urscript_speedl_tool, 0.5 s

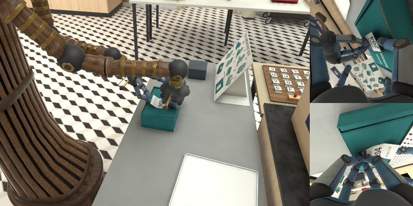R 88 741 984, 0 90 44, -34 -42 84, 0, tips 0 -7 177, 10 3 180, -1 12 180, -11 2 180. L 19 686 1020, 81 46 -37, -54 83 -13, 120, tips 0 75 180, 145 0 159, 0 -65 179, -146 0 157. Base. Camera 841, 0 60 80, 100 0 0

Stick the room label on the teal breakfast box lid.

speedl(in_tool([0.000, 0.000, 0.000, 0.00, 0.00, 0.00]), a=5) # right
rq_move(255) # right
set_thumb([0.000, 0.000, 0.000]) # right
set_index([0.000, 0.000, 0.000]) # right
set_middle([0.000, 0.000, 0.000]) # right
set_ring([0.000, 0.000, 0.000]) # right
speedl(in_tool([0.000, -0.006, 0.000, 0.00, 0.00, -0.01]), a=5) # left
rq_move(109) # left
set_thumb([0.000, -0.022, -0.002]) # left
set_index([0.000, 0.000, 0.000]) # left
set_middle([0.000, 0.000, 0.000]) # left
set_ring([0.000, 0.000, 0.000]) # left
set_base([0.000, 0.000, 0.000])
